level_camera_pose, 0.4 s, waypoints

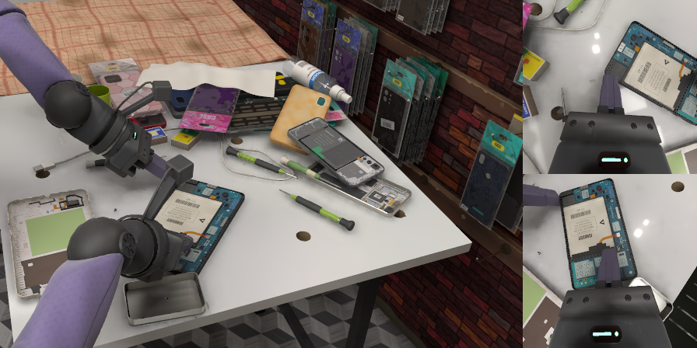R -66 531 573, 37 59 72, 89 0 -46, 0. L -98 535 721, 75 65 5, 8 -1 -100, 0. Camera 551, 4 59 81, 100 -7 0
R483633393537559572589500454000 L475634430575565505508499400000

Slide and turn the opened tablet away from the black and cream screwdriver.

R483634393536560571589500454000 L487634431578563498498499400000
